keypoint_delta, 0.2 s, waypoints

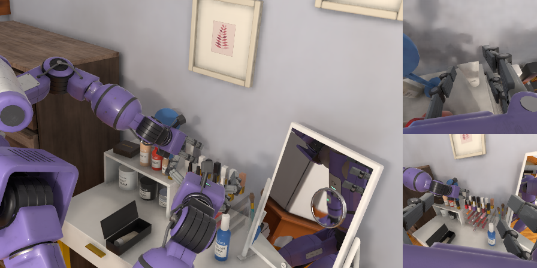R 41 499 873, 8 7 99, 93 36 -10, 128. L 4 684 1349, 50 57 65, 79 0 -61, 60. Camera 1604, 3 42 91, 100 -7 0

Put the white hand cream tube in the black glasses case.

R500500500496498500504502500 L502505504501500498502500499
